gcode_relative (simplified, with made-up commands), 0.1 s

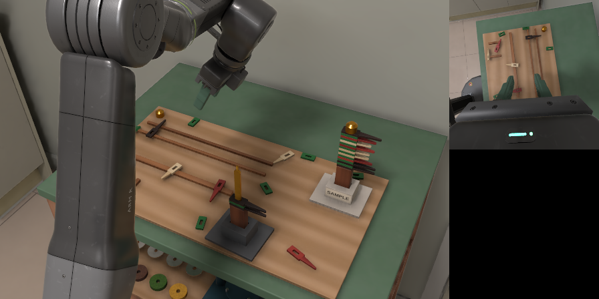R 637 31 1041, 11 46 -88, 97 -24 -1, 43. Base. Camera -165 -300 1655, 70 26 -66, 31 -95 -4

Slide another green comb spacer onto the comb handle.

G91 G1 X21.8 Y15.0 Z-6.6 A-0.1 B0.0 C-0.2 S43.5
